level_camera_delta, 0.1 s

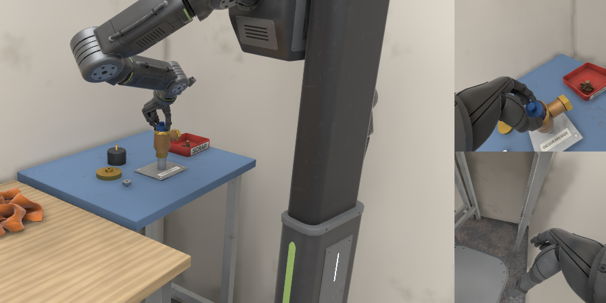R 289 767 1393, -21 93 -30, -57 13 81, 81, tips 13 -10 103, 18 89 104, 3 90 105, -11 90 102, -24 88 86. L -172 434 1407, 17 96 23, 82 -1 -57, 30, tips 13 -16 104, 20 -58 106, 5 -59 105, -8 -36 47, -18 -35 43. Base. Camera 1402, 2 34 94, 100 -6 0

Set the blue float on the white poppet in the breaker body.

R500500500 L500502500500499499486t500497500i500501500m500501500r500500500l500500500 B500500500
